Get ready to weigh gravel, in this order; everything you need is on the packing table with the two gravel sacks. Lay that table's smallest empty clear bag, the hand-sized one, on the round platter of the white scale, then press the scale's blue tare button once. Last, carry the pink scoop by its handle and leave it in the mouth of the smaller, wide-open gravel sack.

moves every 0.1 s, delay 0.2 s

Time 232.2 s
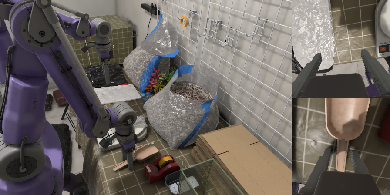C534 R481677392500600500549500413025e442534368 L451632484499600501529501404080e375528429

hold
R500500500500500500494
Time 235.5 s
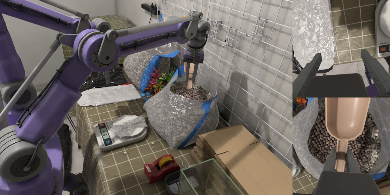C534 R549624464502599514599500485018e467558391 L451632484499600501529501404080e375528429

hold
R500501499
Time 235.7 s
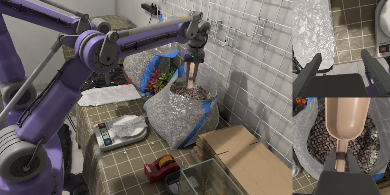C534 R549624464502599514599500485018e467559391 L451632484499600501529501404080e375528429

R500505500
R500511500
R499520500
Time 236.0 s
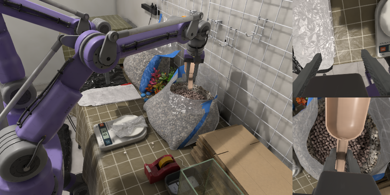C534 R549624464502599514599500485018e467559391 L451632484499600501529501404080e375528429

R499527499
R499528497498500500500
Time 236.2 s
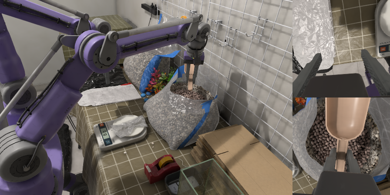C534 R549628464502599514599500485018e467559391 L451632484499600501529501404080e375528429

R499526495496500500500
R499522493494500501500
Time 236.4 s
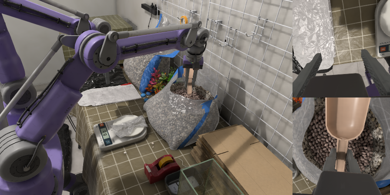C534 R549635464502599513599500485018e467559392 L451632484499600501529501404080e375528429

R499519491493500501500
R498519490492500501500
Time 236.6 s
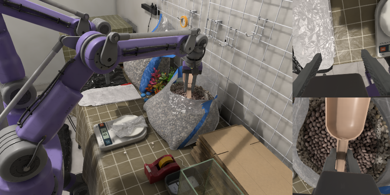C534 R549639463502600510599500485018e468561393 L451632484499600501529501404080e375528429

R498518490492500501500
R499514491493500501500
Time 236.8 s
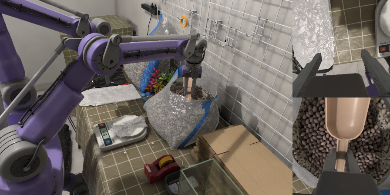C534 R549644461501600504599500485018e469562394 L451632484499600501529501404080e375528429

R499510494495500501514
R500506496
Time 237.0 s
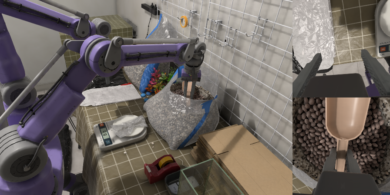C534 R548647459500600499599500485018e470564395 L451632484499600501529501404080e375528429

hold
hold
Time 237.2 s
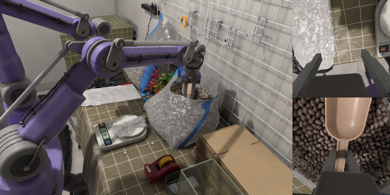C534 R548649457500600496599500485022e470565395 L451632484499600501529501404080e375528429

hold
R499500500499500500500
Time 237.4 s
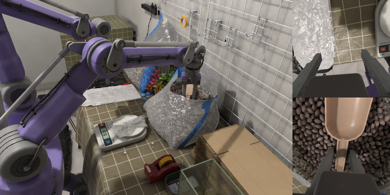C534 R548649457499600496599500485032e470565395 L451632484499600501529501404080e375528429

hold
R500500500
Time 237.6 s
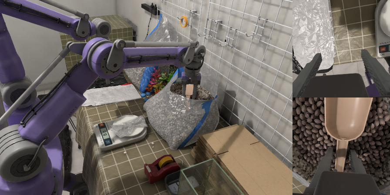C534 R548649457499600495599500485032e470565395 L451632484499600501529501404080e375528429

hold
R500499500
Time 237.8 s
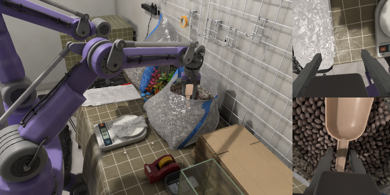C534 R548649457499600495599500485032e470565396 L451632484499600501529501404080e375528429

R500493500
R500485500
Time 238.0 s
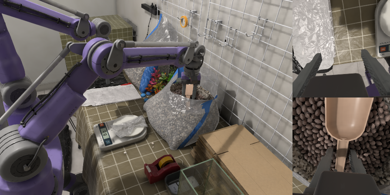C534 R548649457499600495599500485032e470565396 L451632484499600501529501404080e375528429

R500472500
R499460500500500500540
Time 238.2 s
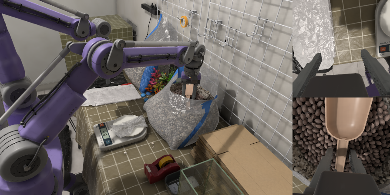C534 R548647457499600495599500485032e470565395 L451632484499600501529501404080e375528429

R496453497500501500540
R491451493501502500540
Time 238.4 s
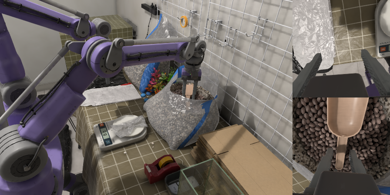C534 R548640457499600495599500485032e469563395 L452632484499600501529501404080e375528429

R482455485502506500540
R473462478502510499526
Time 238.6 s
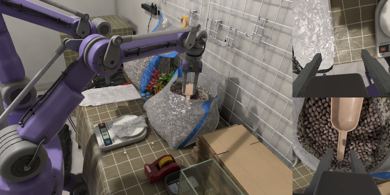C534 R547630456499600495599500484046e466559393 L452632484499600500529501404080e375528429

R469469476503511499500
R471474478503510500500
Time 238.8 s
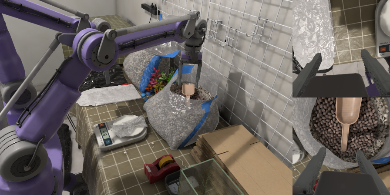C534 R542620453499600497598500479075e460551387 L452633484499600500529501404080e375528429

R479482484501508500500
R487490490500505500500
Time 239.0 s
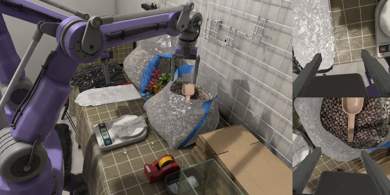C534 R535614447500600499596500471079e454543381 L451632484499600500529501404080e375528429

R494495496
hold
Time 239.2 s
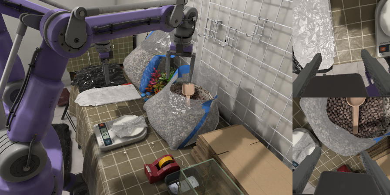C534 R531610444500600500594500466079e450541378 L451632484499600501529501404080e375528429

R500500500
hold
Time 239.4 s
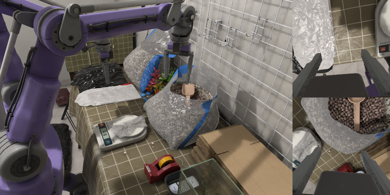C534 R530609444500600500594500465079e450540378 L451632484499600500529501404080e375528429

hold
hold
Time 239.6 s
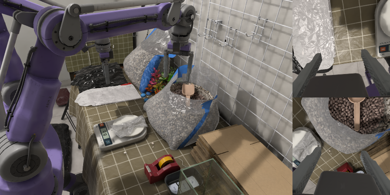C534 R530609444500600500594500465079e450540378 L451632484499600501529501404080e375528429

hold
hold
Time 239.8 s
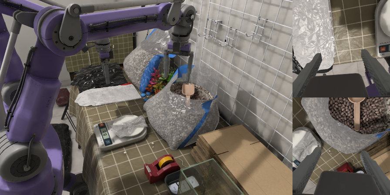C534 R530609444500600500594500465079e450541378 L451632484499600501529501404080e375528429

hold
hold
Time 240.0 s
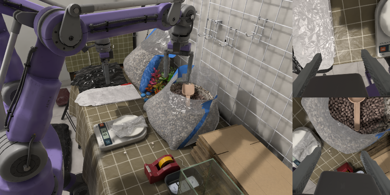C534 R530609444500600500594500465079e450541378 L451632484499600501529501404080e375528429

hold
hold
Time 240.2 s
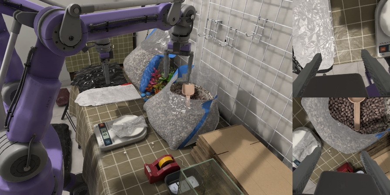C534 R530609444500600500594500465079e450541378 L451632484499600501529501404080e375528429

done
